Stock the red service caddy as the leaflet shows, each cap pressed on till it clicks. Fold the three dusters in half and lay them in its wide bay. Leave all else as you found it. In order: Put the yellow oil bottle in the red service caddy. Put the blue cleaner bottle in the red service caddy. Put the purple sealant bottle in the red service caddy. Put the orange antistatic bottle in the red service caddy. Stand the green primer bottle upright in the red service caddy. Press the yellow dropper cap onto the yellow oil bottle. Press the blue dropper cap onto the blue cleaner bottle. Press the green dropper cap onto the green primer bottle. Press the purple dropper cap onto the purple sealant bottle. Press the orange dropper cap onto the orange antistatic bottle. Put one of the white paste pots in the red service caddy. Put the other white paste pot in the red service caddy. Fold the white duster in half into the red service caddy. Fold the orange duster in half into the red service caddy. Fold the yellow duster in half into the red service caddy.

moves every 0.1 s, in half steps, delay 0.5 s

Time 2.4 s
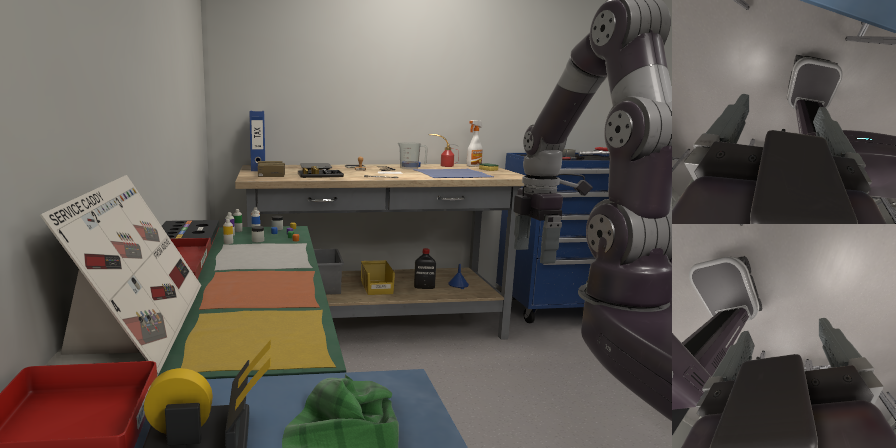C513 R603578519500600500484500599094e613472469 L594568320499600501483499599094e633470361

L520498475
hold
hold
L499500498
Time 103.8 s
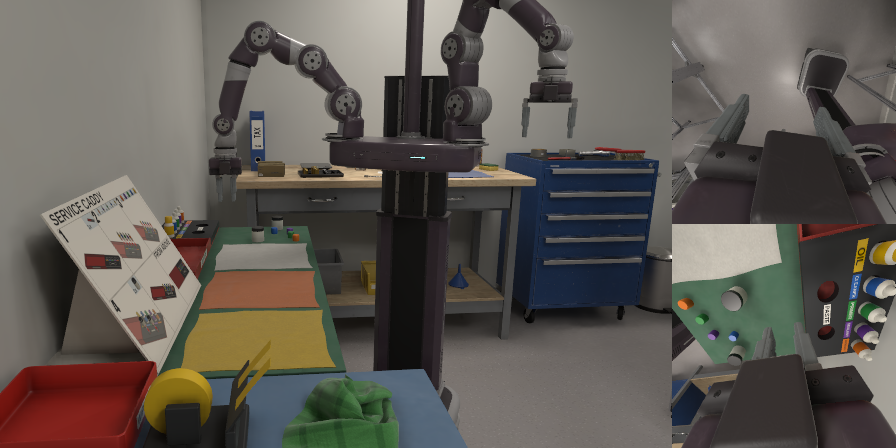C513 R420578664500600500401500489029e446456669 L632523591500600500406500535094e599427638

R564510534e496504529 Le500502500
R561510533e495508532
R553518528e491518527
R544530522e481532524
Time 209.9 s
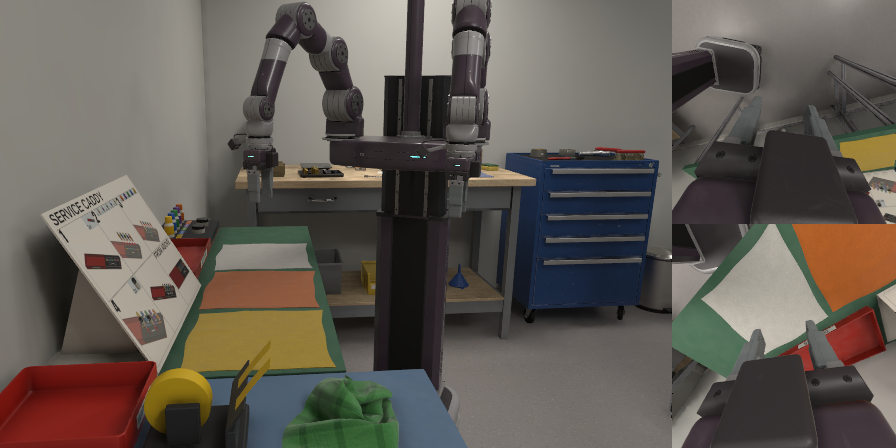C513 R452565601500600501464501407060e474449632 L572565559500600500465500406061e582448594

B516519447
B517520440
B519522433
B521524428
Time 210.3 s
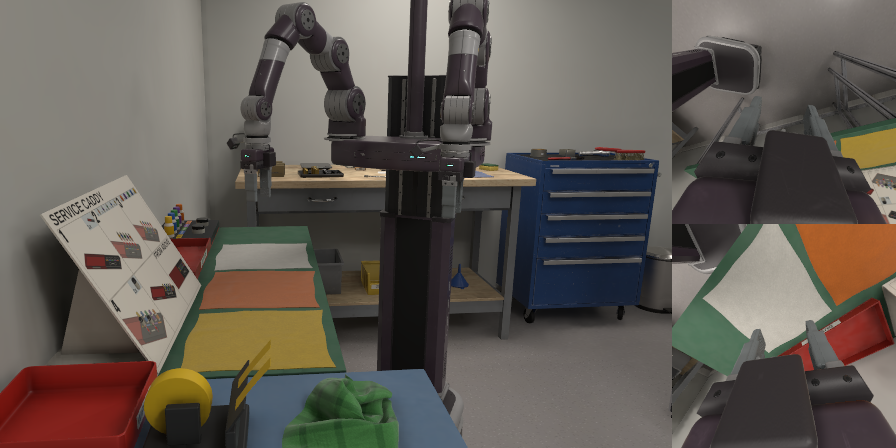C513 R449565605500600501458501409060e474449634 L566565554500600500458500409061e579448589

B523526422
B524527419
B525528417
B525529415
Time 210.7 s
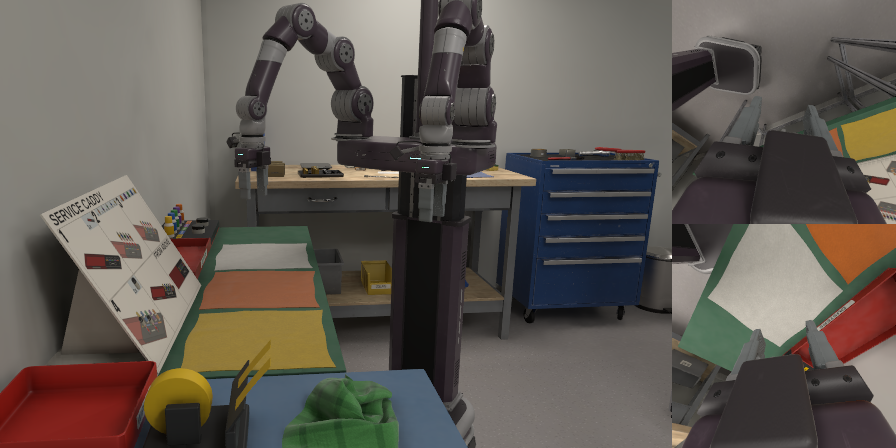C513 R444565614500600501443501418060e473449639 L551565544500600500444500417061e569448577

B525529414
B525529414
B525528417
B524527419
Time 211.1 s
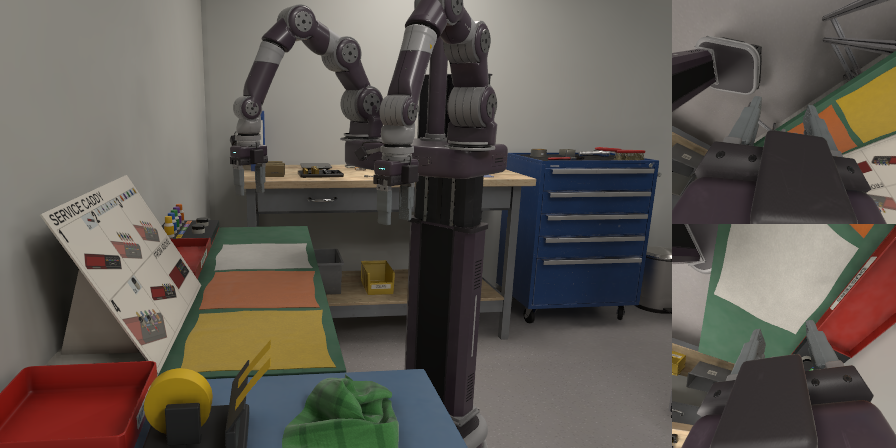C513 R440565628500600500426501433060e474449645 L528565535500600500426500433061e553448563

B523526423
B521524430
B519522435
B517520440
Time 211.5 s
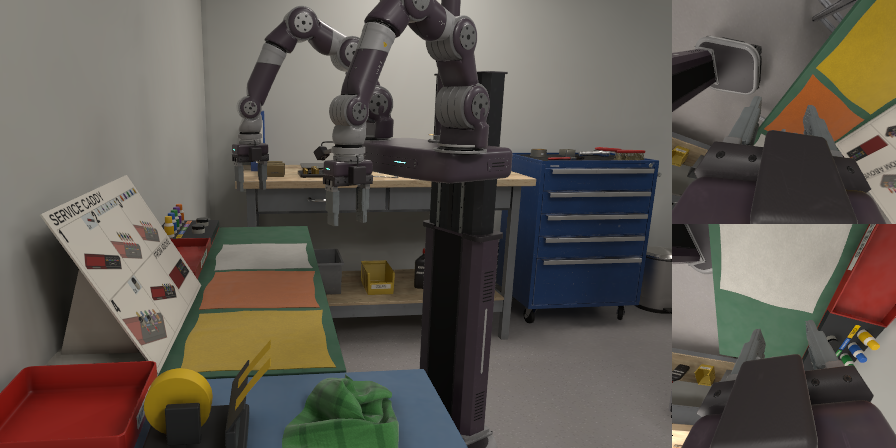C513 R440565643500600500412501453060e477449652 L502565532500600500412500453061e533448553

B515517449
B512515456
B510512465
B507509475
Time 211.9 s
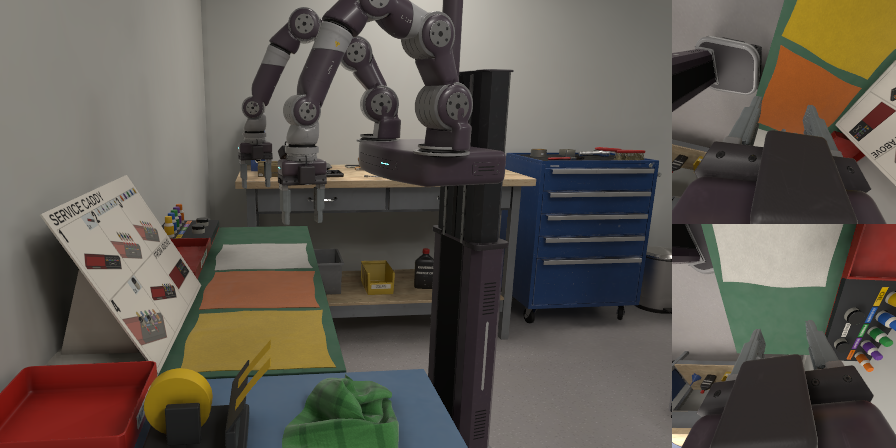C513 R442565656501600500404501473060e480449657 L479565534500600500404500472061e514448548

B505506484
hold
hold
hold
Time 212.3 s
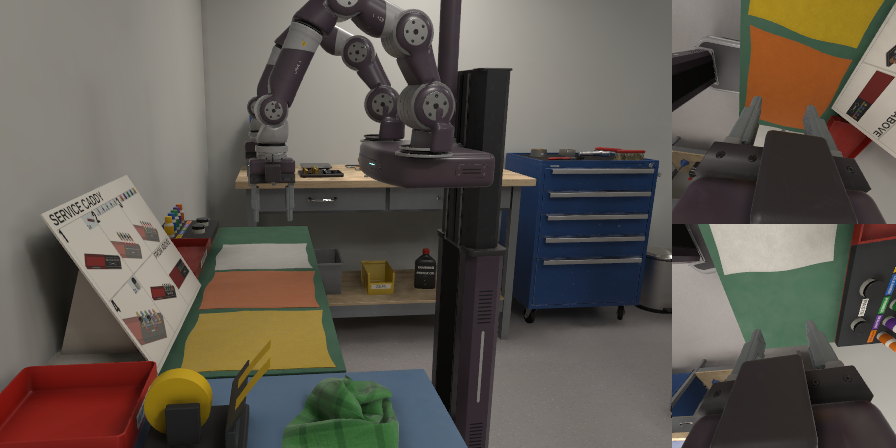C513 R444565664501600500401501486060e482449660 L466565538500600500401500485061e502448548

R503504492 L500504516 B500500500
R505512480 L494510531
R504520470 L490518547
R507524465 L489522557500502500500
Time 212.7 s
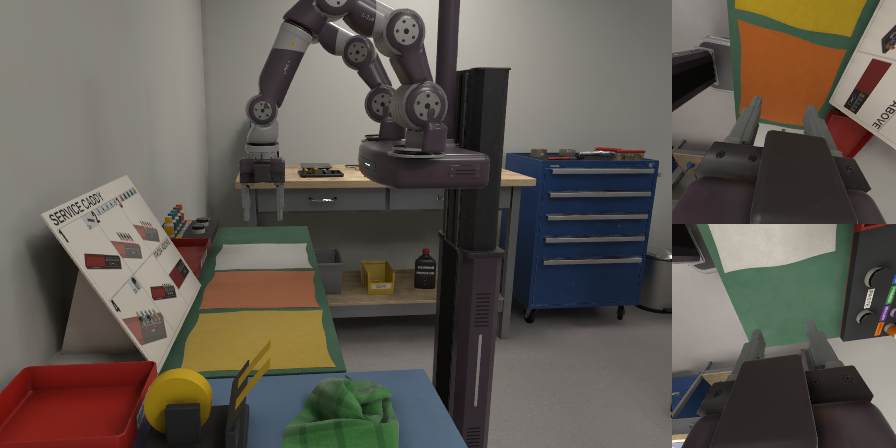C513 R445565666501600500401501489060e483449660 L463565539500600500401500488061e499448548

R507524461500502502500 L490522565
R509524461 L491522567
R509524461 L492522565
R507526461 L490522565502502500500
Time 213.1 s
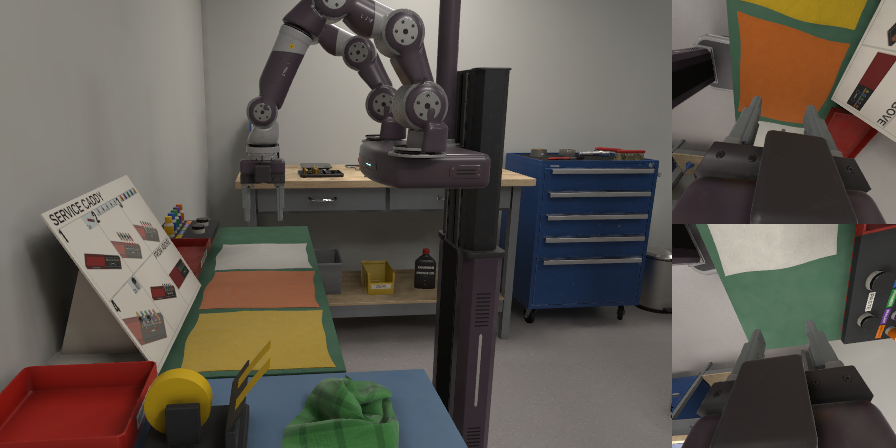C513 R446568662501600500401501489060e481450658 L462567545500600500401500488061e497450551

R505526460 L488522565
R507526461498502500500 L488524565
R507526461 L488524565
R507526465 L488522565502502502500
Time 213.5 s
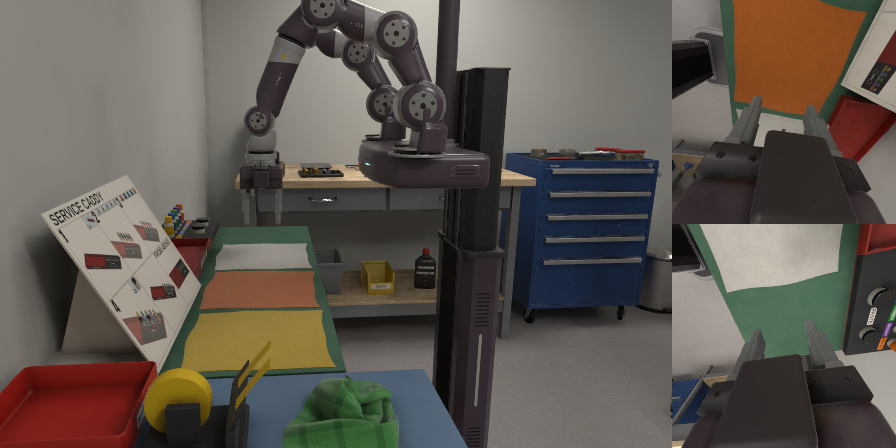C513 R447573654500600501401500489060e479453653 L459572559500600499401500489061e493454559

R506530469 L490524563
R505532472 L490526561
R505538478500502502500 L491534553
R504540484 L492542543
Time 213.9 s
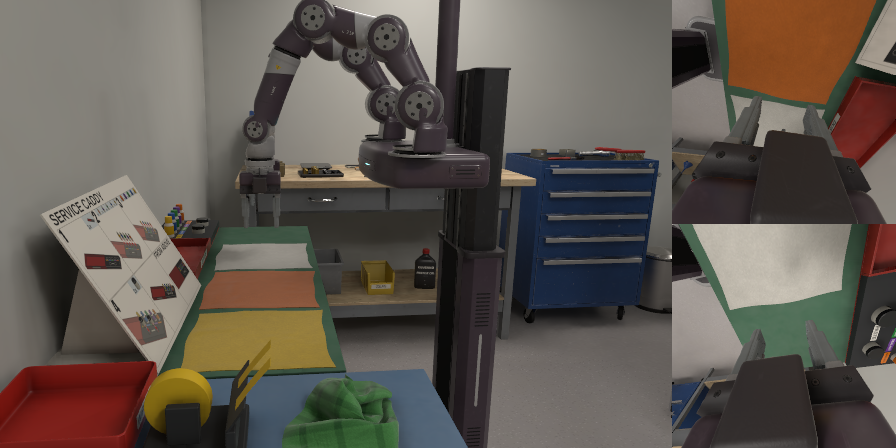C513 R448579646500600500400500490060e476457648 L457578572501600499401501490061e490459567

R503542488 L496552534
R505542491 L496556528
R503532492 L498546518
R503520494 L499530510
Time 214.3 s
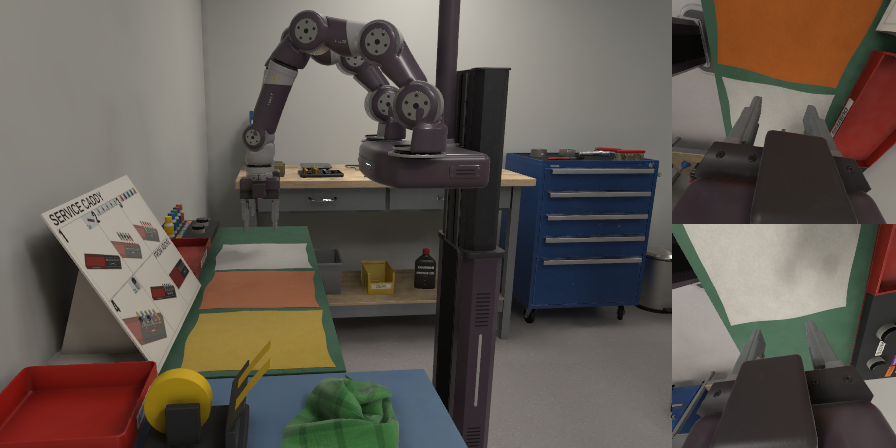C513 R448586640500600500400500491060e473463644 L454584584500600500400500490061e487465576

R502508496 L501512504
hold
hold
L502498498500502500500
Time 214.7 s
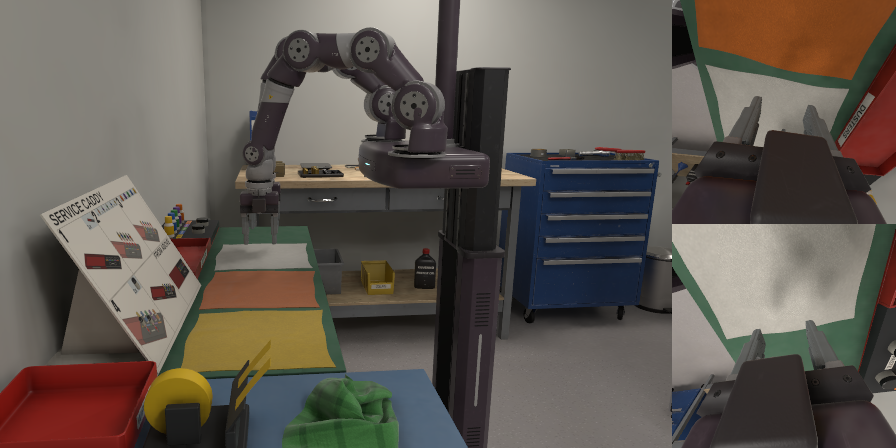C513 R449595639500600500400500491060e470471642 L453595590500600500400500490061e483475580

hold
hold
R502506500 L504506501
R502514502 L505514505
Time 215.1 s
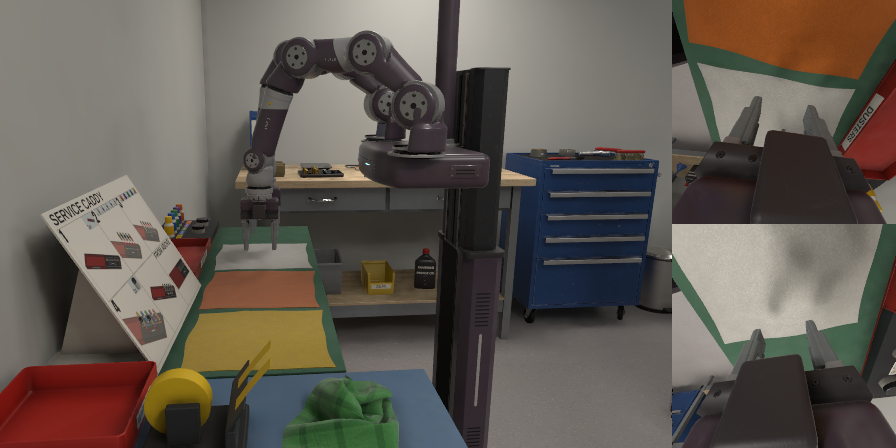C513 R449596638500600500400500491060e469472642 L453596591500600500400500490061e483476581

R500522502 L507524507
R500528502500500498500 L507530507
R500532502 L505532505
R502532500 L506532503
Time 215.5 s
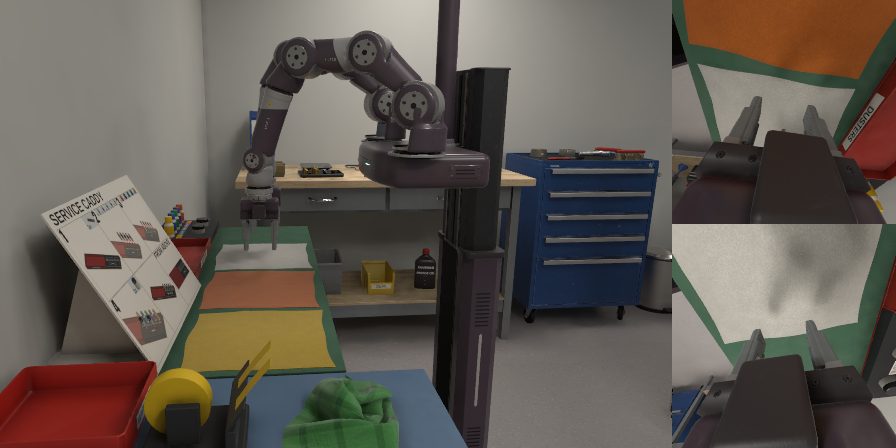C513 R449597638500600500400500491060e469472642 L453597591500600500400500491061e483477581

R502522498 L504524501
R502514498 L504514499
L502506498
hold
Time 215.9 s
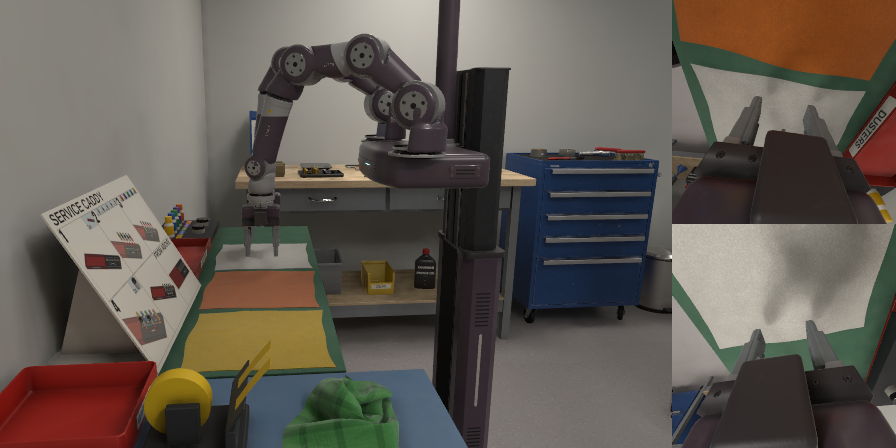C513 R448603639501600500400501491060e467478642 L454603593500600500400500491061e482482583

hold
hold
R502500500
R502502500 L502502500
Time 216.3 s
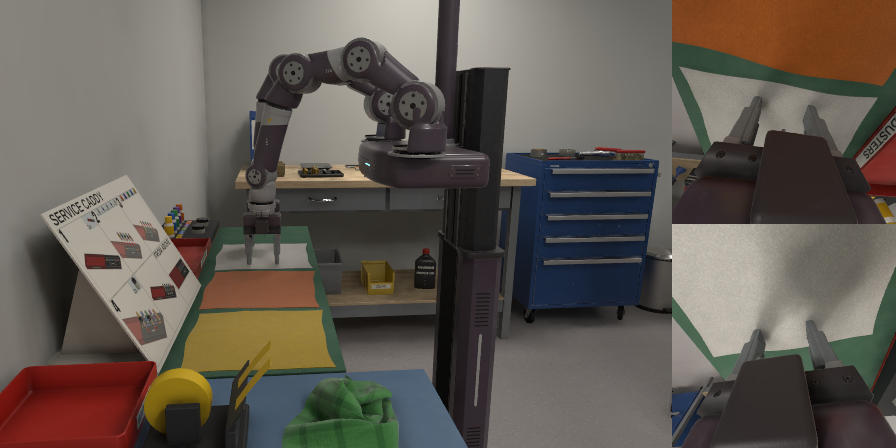C513 R448607639501600500400501491060e466481642 L455607593500600500400500491061e481485583

R502502498 L502504500
R502502498 L502504500
R502504498 L502502498
R502504500 L502504498500498500497
L502504498500498500496
hold
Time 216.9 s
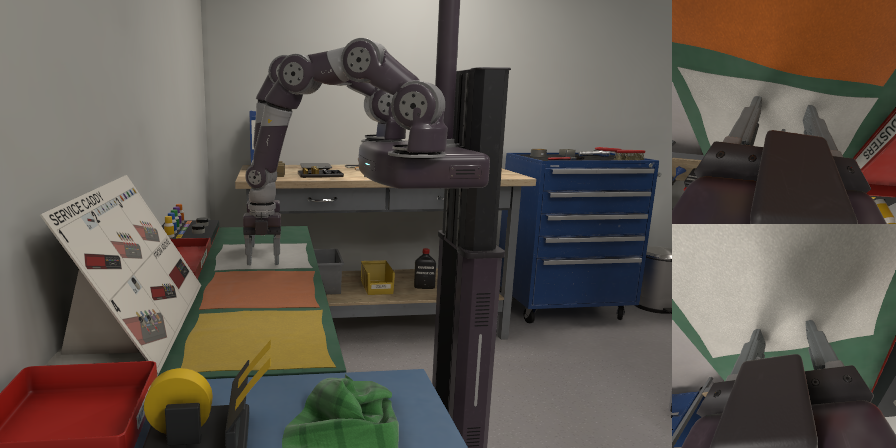C513 R448607639501600500400501491060e466482642 L455607593500600500400500491061e481486583

R502504500500498500492 L500504498500500502495
hold
hold
hold
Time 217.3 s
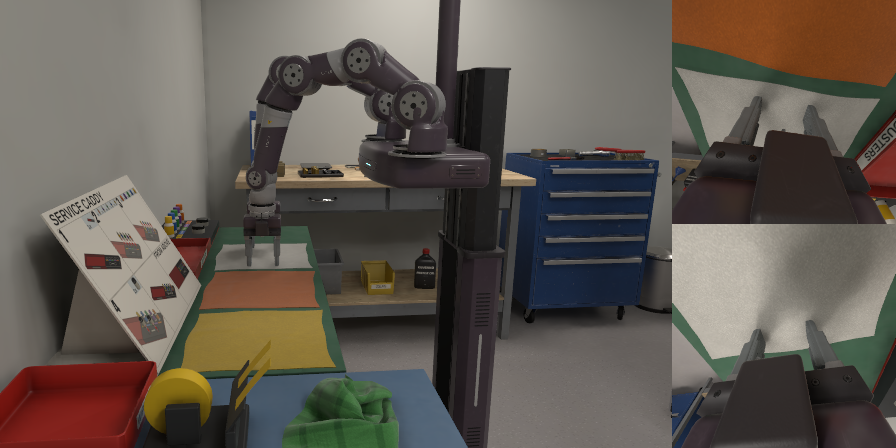C513 R448608639500600500400500491060e466482642 L455608593500600500400500491058e481486583

R502502500500500500493 L500504500500500500492
hold
hold
hold
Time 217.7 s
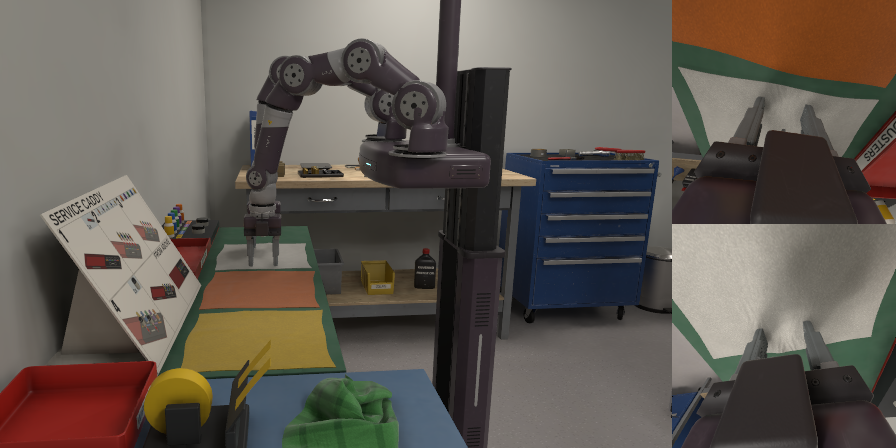C513 R448608639500600500400500490053e466482642 L455608593500600500400500490053e481486583

R502504498500500500492 L500502498500502502493
hold
L502504498
R502502500
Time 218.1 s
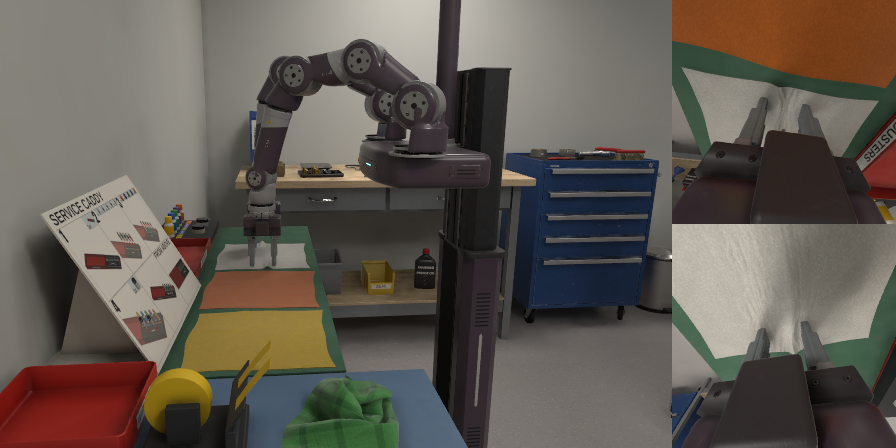C513 R448608639500600500400500491046e466482642 L455608593500600500400500490046e481486583

R502502500500500500493 L502504498500500500493
hold
hold
R502504498
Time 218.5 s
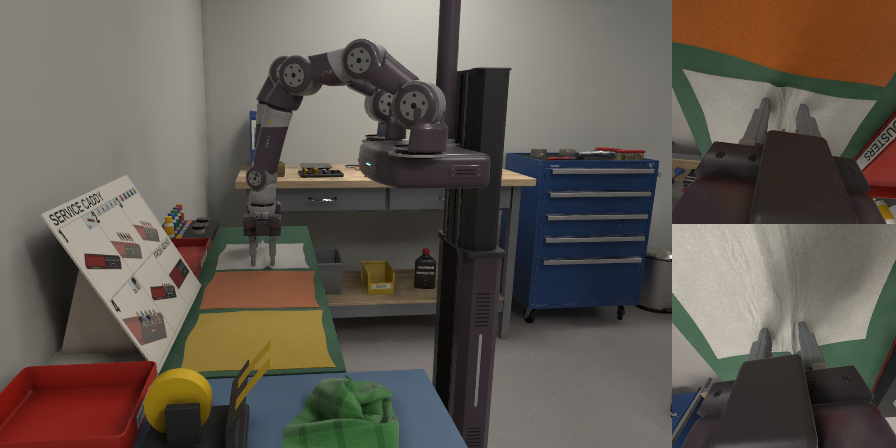C513 R448608639500600500400500491040e466482641 L454608593500600500400500491039e481486583

R502504498500500500492 L500504500500500500492
hold
hold
hold
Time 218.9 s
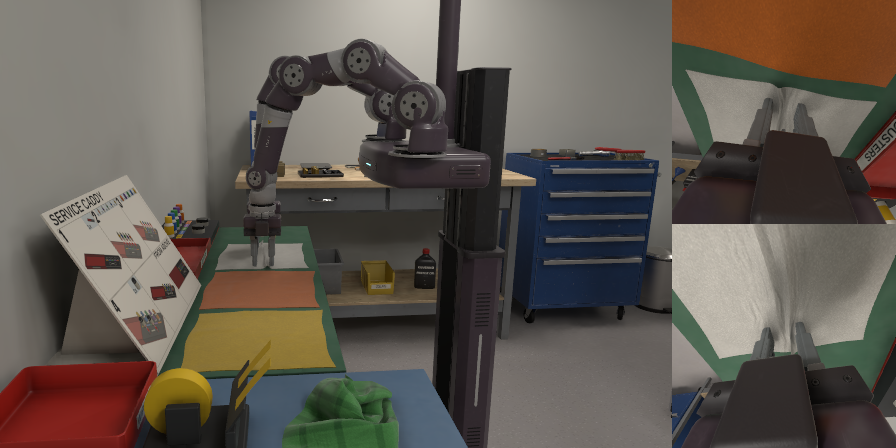C513 R448608639500600500400500491033e466482642 L455608593500600500400500491033e481486583

R502502500500500498492 L502504498502500502493
hold
L502504498500500500500
R502504500
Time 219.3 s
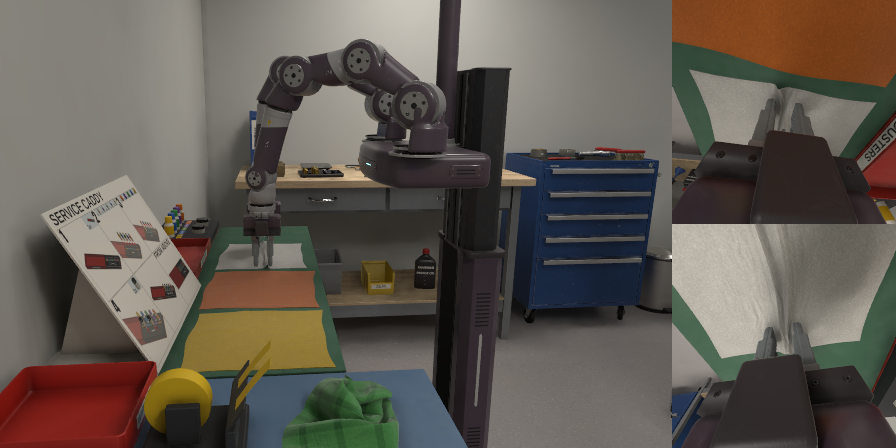C513 R448608639500600500400500491026e466482641 L454608593500600500400500491025e481486583

R502504500500500500494 L502502498500500500493
hold
L502504498
hold
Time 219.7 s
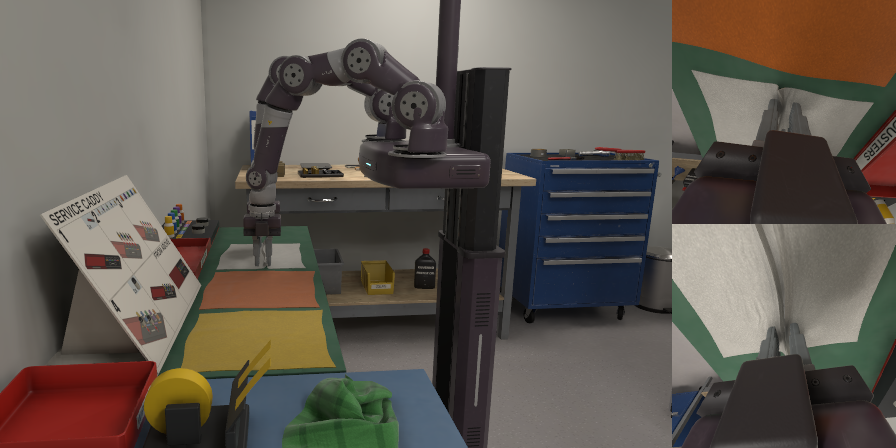C513 R448608639501600500400501491019e466482641 L454608593500600500400500491019e481486583

R504502501500500500494 L502504498500500500495
hold
R502504498500500500503
hold
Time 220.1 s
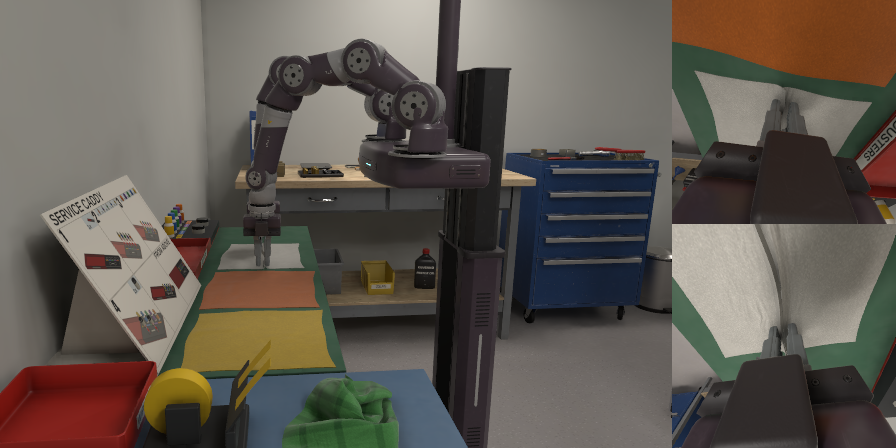C513 R448608639500600500400500491013e466482641 L454608593500600500400500491013e481486583

R502504500500500500495
hold
hold
hold
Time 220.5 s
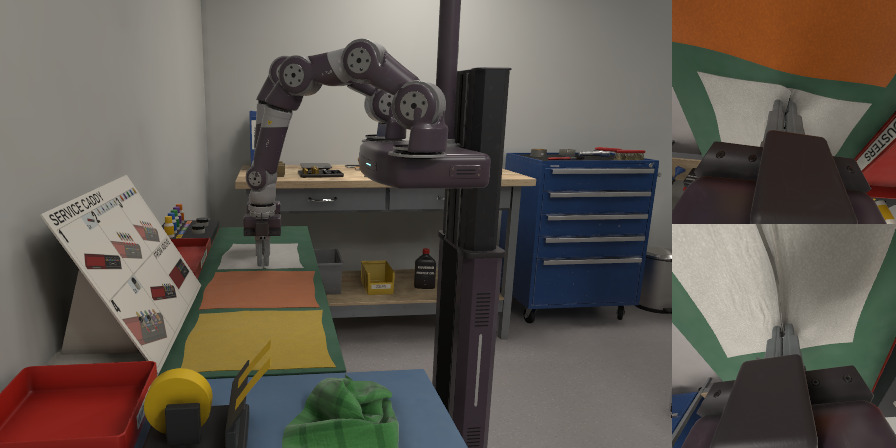C513 R448608639500600500400500491006e466482641 L455608593500600500400500491007e481486583

R502502498
hold
hold
R502504500
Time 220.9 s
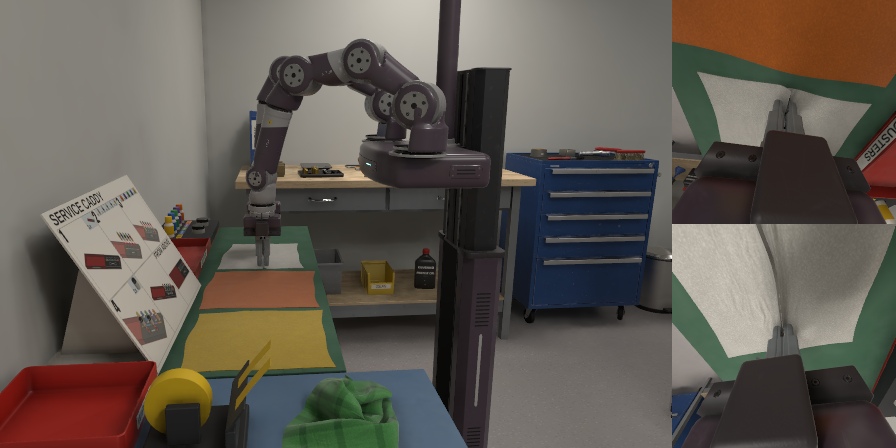C513 R448608639500600500400500491003e466482642 L455608593500600500400500491007e481486583

hold
hold
hold
hold
R502502498
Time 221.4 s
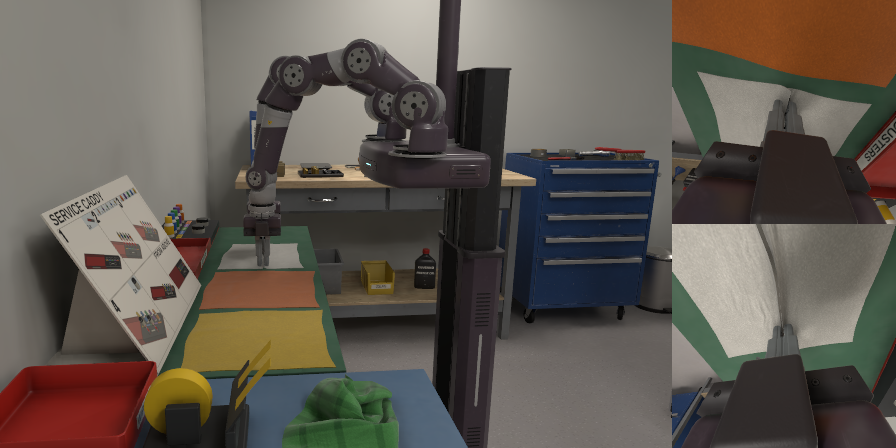C513 R448608639500600500400500491003e466482641 L455608593500600500400500491007e481486583

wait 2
R502504500
L500502498
hold
L500504498
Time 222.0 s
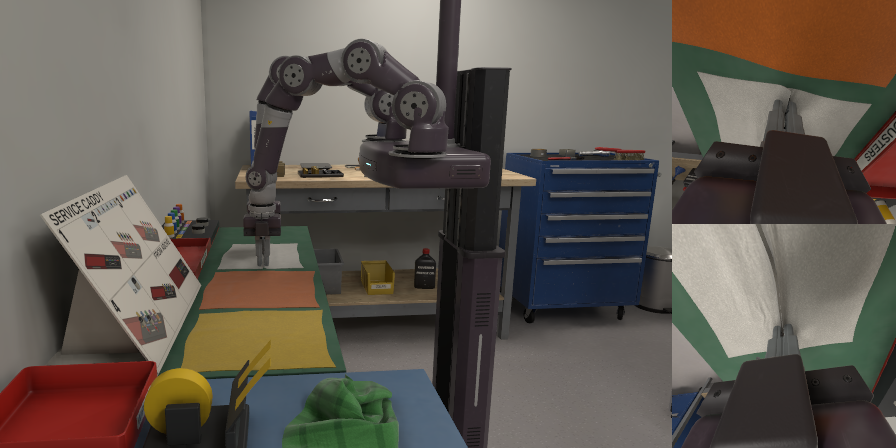C513 R448608639500600500400500491003e466482641 L455608593500600500400500491007e481486583

R502502498
hold
R502504500
hold
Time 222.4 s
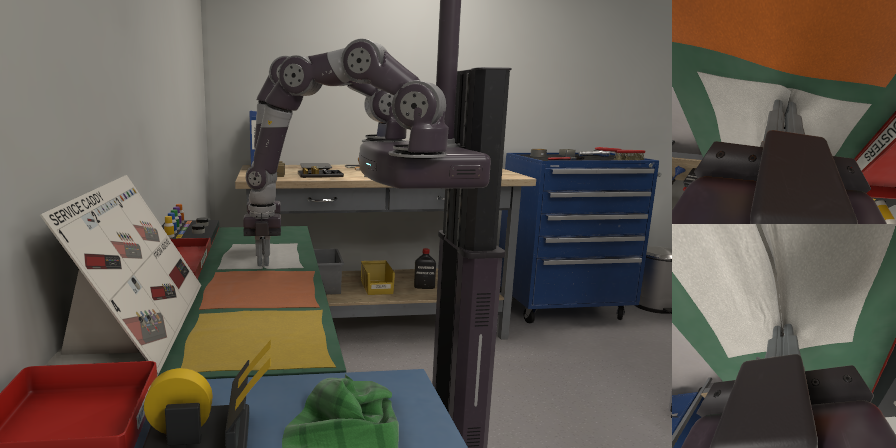C513 R448608639500600500400500491003e466482642 L455608593500600500400500491007e481486583

L502504500500500502495
hold
hold
L500504498500500500500
hold
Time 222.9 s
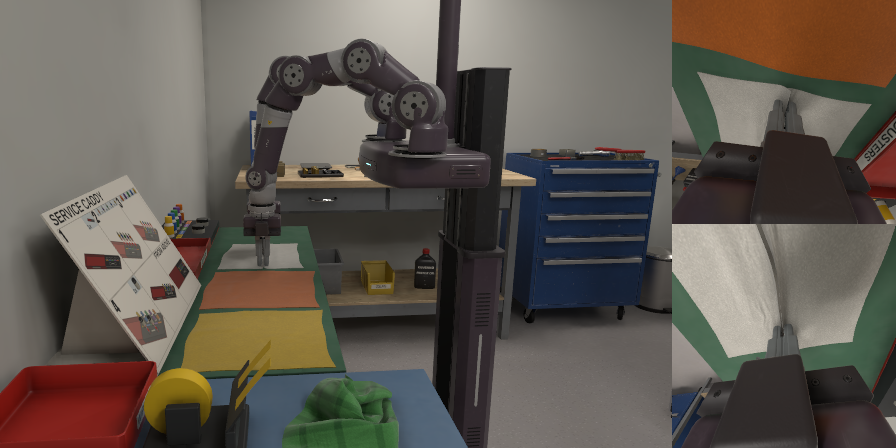C513 R448608639500600500400500491003e466482642 L455608593500600500400500491007e481486583

L500502498
hold
hold
hold
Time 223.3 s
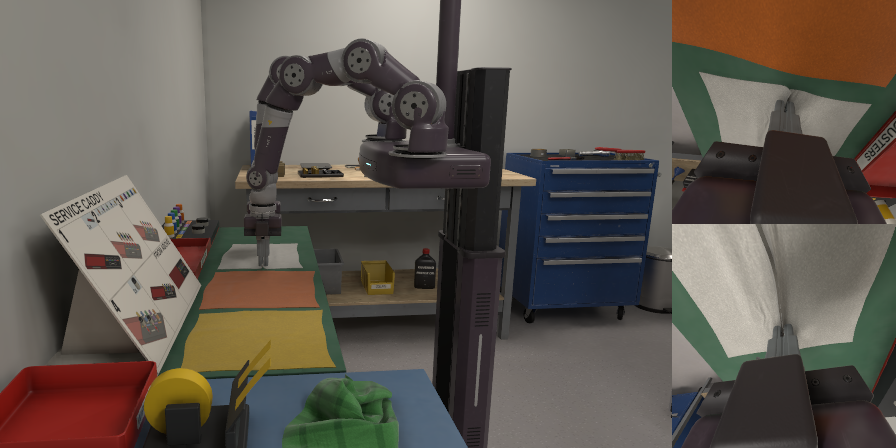C513 R448608639500600500400500491003e466482642 L455608593500600500400500491002e481486583

R502492500 L500492498
R502480500 L500480498
R502464498 L502462500
R504452499 L504452501
R504448499 L504446499
R502448500 L504446499
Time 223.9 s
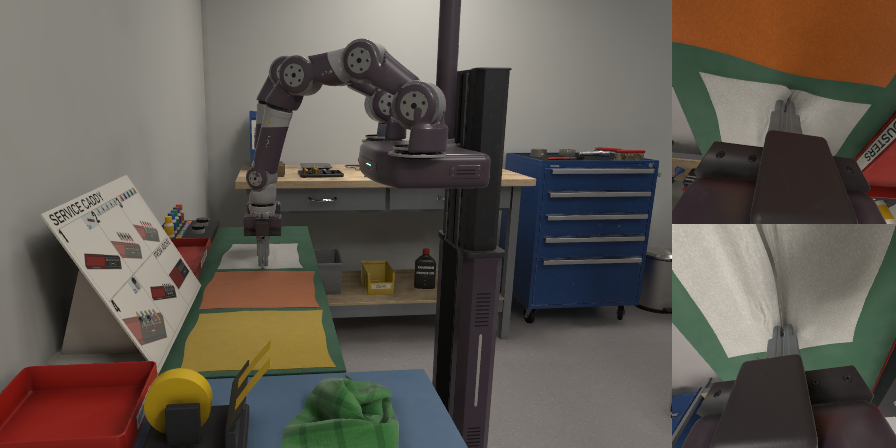C513 R448607639500600500400500491003e466482642 L455607593500600500400500491002e481486583

R502450500 L502448498
R502450500 L500450500
R502450498 L502450498
R500450498 L502448498
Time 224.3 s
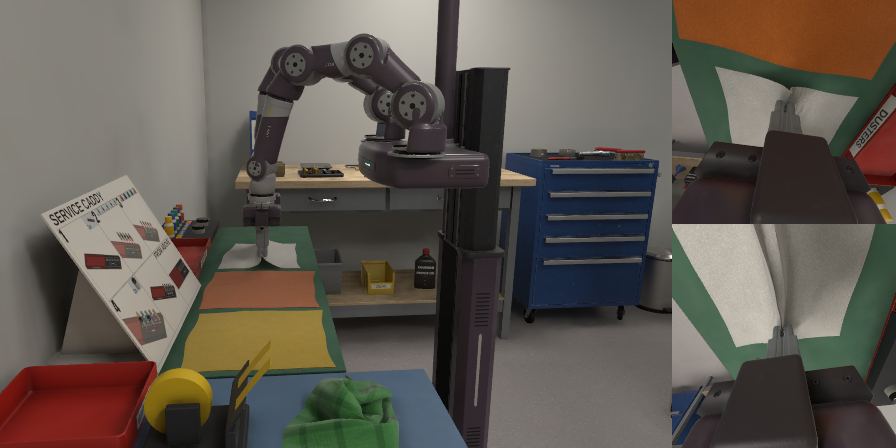C513 R448599639500600500400500491003e468474642 L454599593499600500400499491002e483478583

R502450498 L504446499
R502450500 L502446500
R500450500 L502448500
R496454498 L500450498
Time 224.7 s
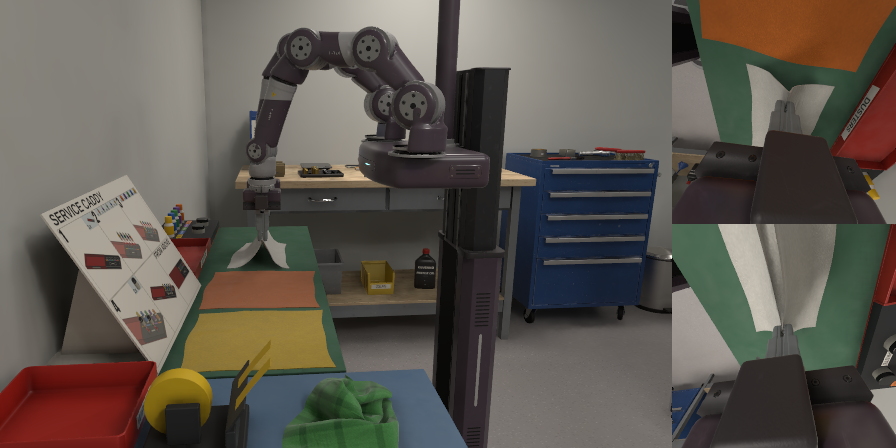C513 R448588639500600500400500491003e473465643 L454588593499600500400499491002e486469581

R493460493 L499454496
R489466491 L493458493
R480474485499500504500 L485466488500500502500
R474482483499500506500 L478474485499500504500
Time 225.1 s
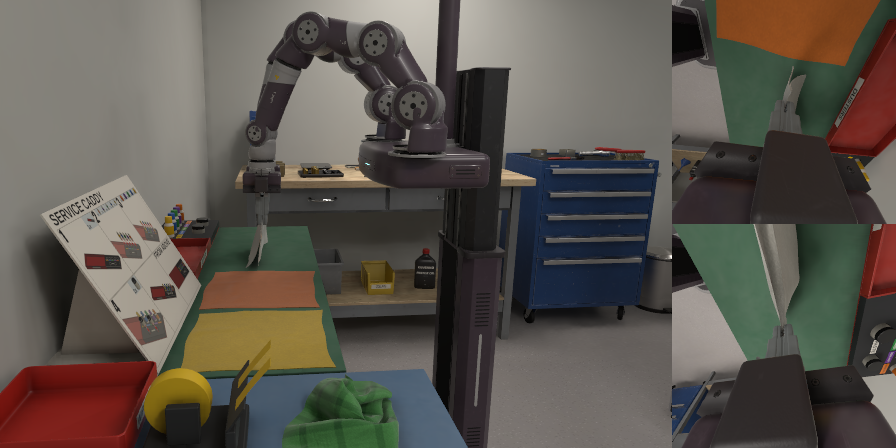C513 R448578639500600500400500491003e477457643 L455577593499600500400499491002e491461580

R466490480499498508500 L472482480499500508500
R461494477499498510500 L467490478499500510500
R459498473498500512500 L461494475499500510500
R457498472498500512500 L457498472499500510500
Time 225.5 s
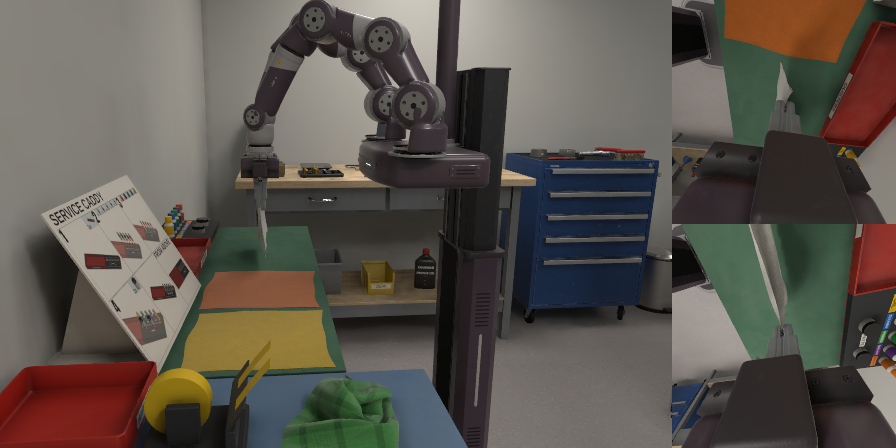C513 R445571637499600500400499491003e480452643 L453569592499600500400499491002e493456578

R457500472499500510500 L455500470499498510500
R459500473499500510500 L455500472499498510500
R459500473499500510500 L457498472498500512500
R457498474499500510500 L457498472498500512500
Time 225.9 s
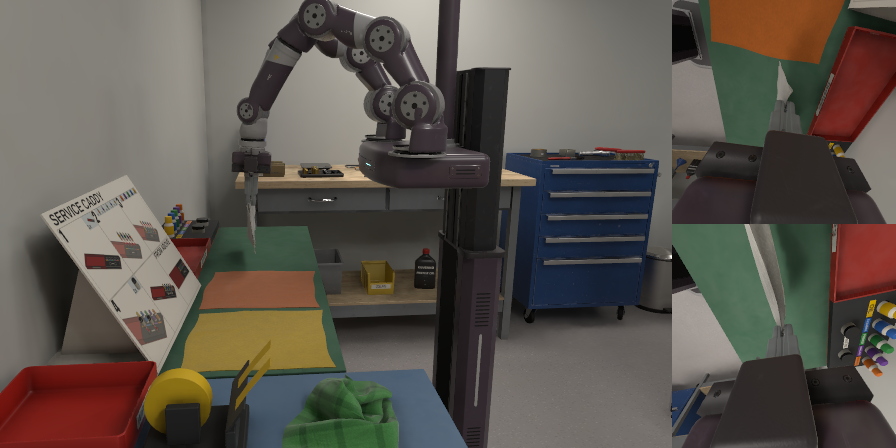C513 R437570633493600499401493490003e479454641 L446566587494600500401494491002e492455575

R457498474499500510500 L457498472499500510500
R457498474499498510500 L457498472499500510500
R457500476498498512500 L457500472499500510500
R456500478498500512500 L455500476498500512500
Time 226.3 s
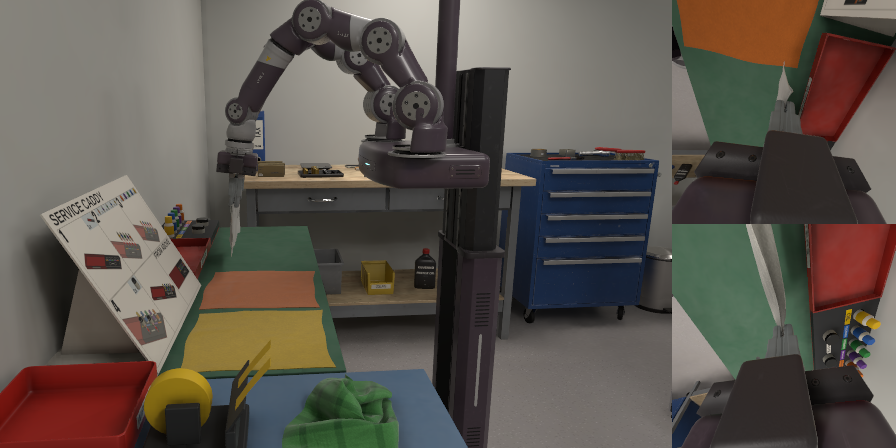C513 R428570627486599499401486490003e477457638 L436567582487599499401487490002e489458572

R456500482498500512500 L454500480498500512500
R455502486498500512500 L454500484498500512500
R453502488498500512500 L451500486498500512500
R451502492498500514500 L451502488498500514500
